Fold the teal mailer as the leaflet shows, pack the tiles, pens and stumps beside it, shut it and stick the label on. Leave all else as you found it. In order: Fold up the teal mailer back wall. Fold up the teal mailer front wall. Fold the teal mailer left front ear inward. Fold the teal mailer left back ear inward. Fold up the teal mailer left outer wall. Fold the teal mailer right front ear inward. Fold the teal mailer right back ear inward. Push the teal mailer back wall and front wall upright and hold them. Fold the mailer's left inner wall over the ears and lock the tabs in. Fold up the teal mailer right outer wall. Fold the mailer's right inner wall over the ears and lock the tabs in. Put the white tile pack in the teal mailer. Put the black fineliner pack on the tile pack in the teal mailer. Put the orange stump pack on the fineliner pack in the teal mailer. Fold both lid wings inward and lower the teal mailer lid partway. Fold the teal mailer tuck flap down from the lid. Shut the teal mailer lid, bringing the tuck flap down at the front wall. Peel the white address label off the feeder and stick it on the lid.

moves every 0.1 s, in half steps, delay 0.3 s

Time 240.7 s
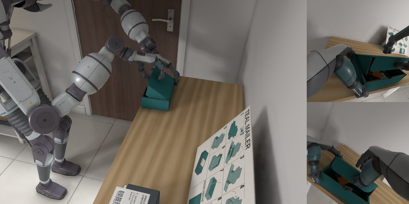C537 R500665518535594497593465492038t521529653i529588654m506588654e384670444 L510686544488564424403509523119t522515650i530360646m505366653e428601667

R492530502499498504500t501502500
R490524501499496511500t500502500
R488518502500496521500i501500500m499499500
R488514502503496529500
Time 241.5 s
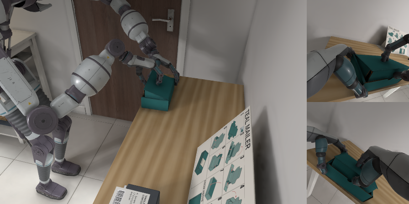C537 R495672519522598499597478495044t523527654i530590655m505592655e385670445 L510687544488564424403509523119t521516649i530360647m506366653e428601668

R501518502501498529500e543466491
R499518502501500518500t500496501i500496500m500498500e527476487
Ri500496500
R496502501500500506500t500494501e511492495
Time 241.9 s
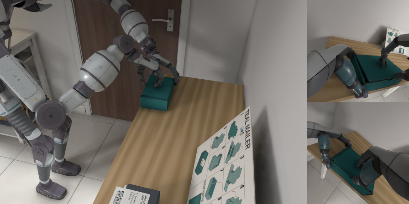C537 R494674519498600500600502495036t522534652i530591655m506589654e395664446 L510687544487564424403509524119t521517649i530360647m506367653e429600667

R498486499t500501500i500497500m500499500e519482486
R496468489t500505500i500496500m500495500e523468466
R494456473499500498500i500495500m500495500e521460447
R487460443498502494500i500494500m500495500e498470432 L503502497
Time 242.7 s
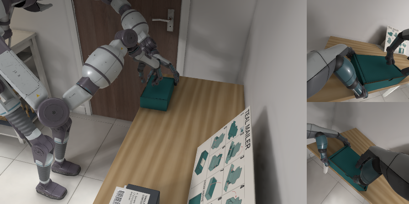C537 R492667511495600500600505494028t522534653i530582655m506583655e397656431 L510687544487564424403509525119t521517649i530361647m506367653e429600667

R472494387499504490500t500499500i500500501m500499500 L527502492500504500500
R472494387496504489500t500501500i500501500e417498427 L522502495
R470494388496504489500t500495501i500503501 L516502497500502500500t499490502i499506502m501508501
R468494389499506490500 Lt500496501i500502501m500503501
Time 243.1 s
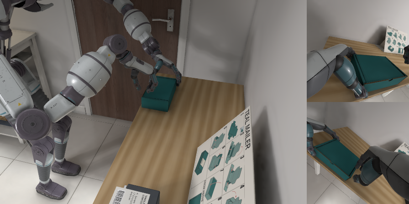C537 R485665489502600499600497491020t522539652i530578654m506580653e382656413 L514687542484564425404509527119t520517649i530361647m506367653e435597663

R469492386499506490500 Lt500501500i500499500m500499500
R469494386496504489500 L502500499
R469494386496504489500e406462426 Lt499501499i500500499m500500499
R468494389498504488500e405454429 L502496506t500500499i500500499m500499499
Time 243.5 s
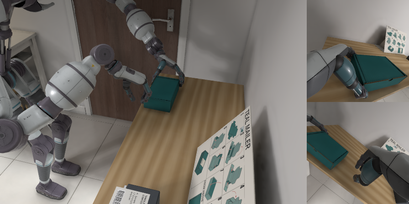C537 R479663465511599498599489488026t522535653i530581655m506581654e364654398 L517687542483564425405509529119t521517649i531360647m506366653e437597661

R468492389498506488500e402450434 L503488516500498500500t500503498i500498498m500497498
R468492389498506488500e402444440 L507474529t499507496i499493495m500492495
R468492389499504490500 L509466537501500497500t502508496i499498499m499500499
R468494389499504490500 L509460535506506494500t501495504i499504504m499509504
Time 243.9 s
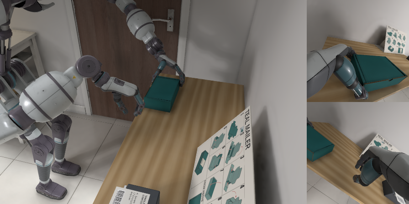C537 R473661442519598496597480486026t522535653i530581655m506581654e344645384 L517686542483564425405509529119t521519648i531359646m506364652e436596662

R469496386498506488500 L508460527510514491500t501489506i500509507m500513505
R469496386498506488500 L507458517512524486500t500490505i500511507m500512503
R469494386496504489500e415412461 L505462511514530485500t500493503i500511506m500510501
R467492387496504489500e420406464 L506462506516532483500t500493502i500511505m500510500
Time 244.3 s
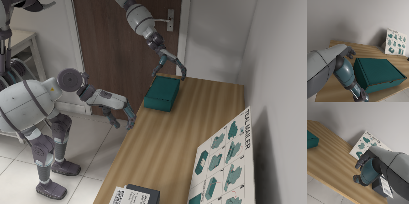C537 R467659419527596494595472483026t522535653i530581655m506581654e324632373 L519679550484566427405511530119t522523648i530357646m505367653e436586665

R467494387498506488500e426406470 L506462506516532483500t500491502i500511503m500510500
R470498396499506490500 L502472501516530485500t500490501i500510502m500511500
R475492405497504490500e452410479 L505470496514528485500t500495501i500508501m500511501
R475496413497504490500e464416484 L506480492513526488500t500496500i500508500m500511500
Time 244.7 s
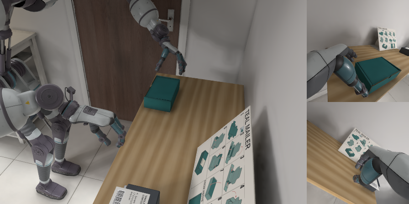C537 R461657395535593491591464480026t522535653i530581655m506581654e307613366 L520671552479575437415518550115t521511652i530371653m506380654e440575662

R478496421498504492500e468436491 L507484488511524488500t500494500i500509500m500511500e519482480
R478498429500504494500e466480504 L505488484511522488500t500491500i500510500m500511500e517492480
R480496435498504494500e462516514 L505490484513524488500t500490500i500510500m500511500
R483496445498502494500e465530517 L506486479514528485500t500489500i500510500m500511500e523488472
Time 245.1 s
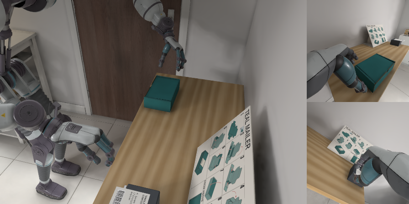C537 R456656378541591490588458479026t522535653i530581655m506581654e300599363 L520667552476582448427520565097t522504653i530382655m506393655e443569659

R488498462499502496500e476522511 L507486475516530483500t500489500i500511500m500511500e523490472
R494498481e489508505 L509484474516530483500t500489500i500511500m500511500
L507486475516532483500t500489500i500511500m500505500
L507486475516532483500t500489500i500511500m500505500
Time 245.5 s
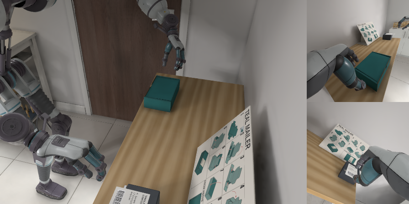C537 R452655364545589489586454477026t522535653i530581655m506581654e292599365 L522665549477589462445520581068t522491653i530396655m506408655e448566653

L505488475516532483500t500489500i500511500m500504500
L505486475516532483500t500489500i500511500e520490469
L503486476516532483500t500489500i500505500e516492472
L504488478516530483500t500499500i500501500
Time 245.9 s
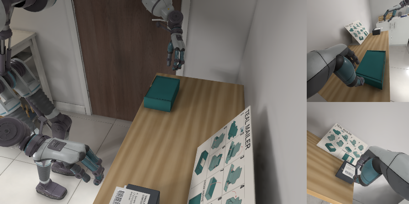C537 R452655363545589488585453477026t522535653i530581655m506581654e292599365 L523662544482596477467516593043t522478653i530410655m506417655e453561645

L505486475516530483500t500497499i500504499m500502499
L506488477516530483500t500499500i500502500m500500499
L504488480512526486500t500495500i500502500m500499500
L502492487509518489500t500494499i500503499m500501500
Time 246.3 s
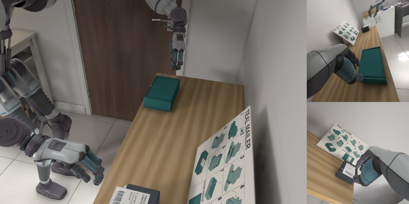C537 R452654363545588488585453477026t522535653i530581655m506581654e292599365 L525659540491599490491509599030t522469653i530417655m506420655e457559638

L500496492506512494500t499500500i500501500m500500501
L501496498t500499500i500501500
Lt500494499i500503499m500501499
Lt500499500i500499500m500499500
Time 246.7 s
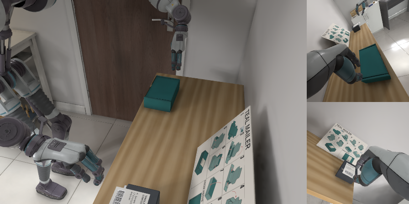C537 R452655363545588488585453477026t522535653i530581655m506581654e292599365 L526658537500600499508501600022t522464653i530421654m506420654e460555633

Lm500499500
Lt500503501
R500502500499500498500
R502506499498500494500
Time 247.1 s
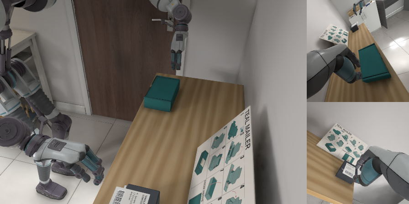C537 R452654363545588488585453477026t522535653i530581655m506581654e292599365 L526657537500600500509500600020t522461652i530422654m506420654e460555633

R502512499497500490500
R502522501494500481500
R504530501494500473500
R505538503492500469500e473654584
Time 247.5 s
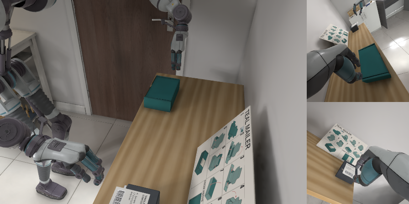C537 R452655363547587487584451477026t522535653i530581655m506581654e291605367 L526657537500600500509500600023t521464653i530420654m506420654e460555633

R507538502492500467500e484654597
R507540502491500465500e494656615
R507540502491500465500
R507542502489500466500
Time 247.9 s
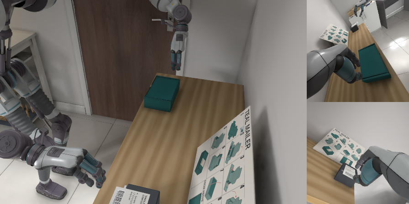C537 R454661363562576484574436480026t522535653i530581655m506581654e286633382 L526657537500600500509500600023t521464653i530420654m506420654e460555633

R507546504489500464500
R511544503491500465500
R517544501493500469500
R526534496492500475500t500503500i500497499m500497500
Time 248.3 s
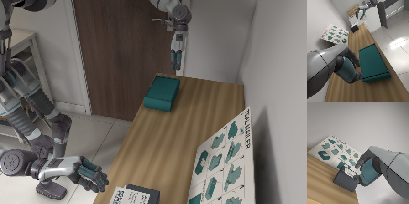C537 R456668363579558479556419486026t522535653i530581655m506581654e289662409 L526657537500600500509500600023t521464653i530420654m506420654e460555633

R534528494495500483500t500502500m500499500
R537516491t500506499i500495499m500499500
R537510491t500501500i500499500m500499500
R529504493t500501500m500499500
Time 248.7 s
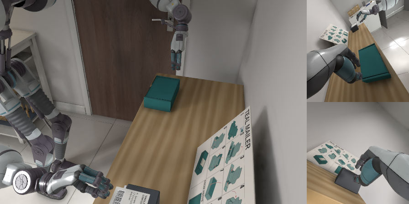C537 R459674363588541477540409490025t522535653i530581655m506581654e299675425 L526657537500600500509500600023t521464653i530420654m506420654e460555633

R519500494t500505499i500498499m500498499
R510500497t500498500i500502500m500501500
Rt500502500i500499500m500499500
Rt500505499i500497500m500498500
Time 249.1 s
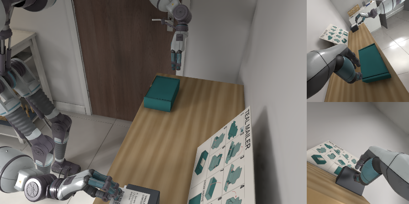C537 R467677361590537477536407491020t522538653i530577654m506579654e308678426 L526657537500600500509500600023t521464653i530420654m506420654e460555633

R500500500t501509498i500494499m500497499
Rt500497501i500502501m500500501
Rt499497502i500501501m500498501
Rt499498502i500499501m500497501
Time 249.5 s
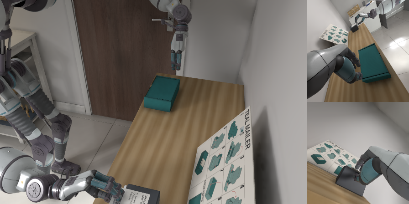C537 R468677360590538477536407491013t522543652i530575654m506577654e310678425 L526657537500600500509500600023t521464653i530420654m506420654e460555633

Rt500503501i500496500m500495500
Rt500505500i500495500m500495500
Rt500505500i500495500m500495500
Rt500505500i500501500m500500499
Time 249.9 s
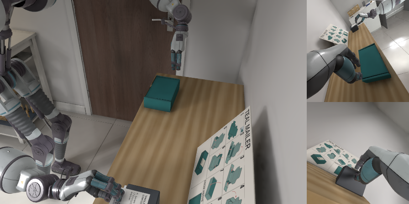C537 R468677360590538477536407491013t521542653i530574655m506575655e310678425 L526657537500600500509500600023t521464653i530420654m506420654e460555633

Rt500505500m500501499
Rt500505500
Rt500502498i500495499m500496499
Rt500505497i500492498m500495499 L500500500
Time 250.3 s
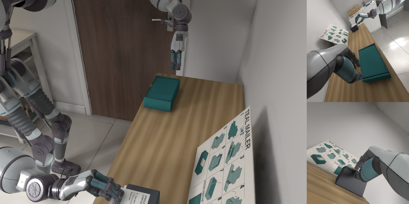C537 R468676360590537477536407491005t522547654i530573655m506572655e310678425 L526657537500600500509500600023t521464653i530420654m506420654e460555633

Rt501508496i500490497m500494498
Rt501509497
hold
hold
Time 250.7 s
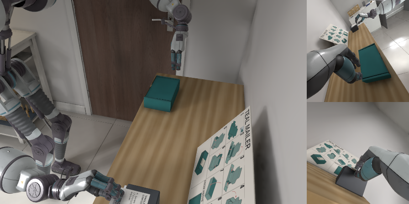C537 R468676360590537477536407491000t522550652i530571654m506571654e310678425 L526657537500600500509500600023t521464653i530420654m506420654e460555633

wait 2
Rt501507498
hold
Re504508511
Re511514524
Re516516531
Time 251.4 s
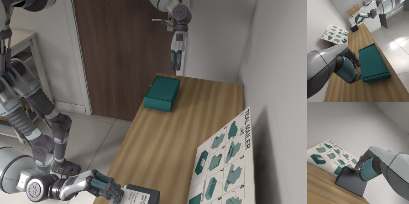C537 R468676360590537477536407491000t522552652i530571654m506571654e310678425 L526657537500600500509500600023t521464653i530420654m506420654e460555633

Re518516532
Re519518536
Re522518537
Re524516539
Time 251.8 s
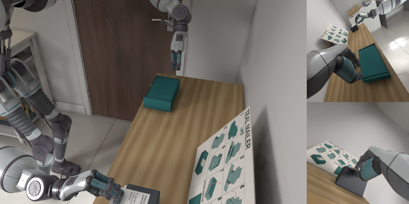C537 R468676360590537477536407491000t522552652i530571654m506571654e313681431 L526657537500600500509500600023t521464653i530420654m506420654e460555633

R500502500500502500500e527516542
Re532516544
Re536516548
Re540514548
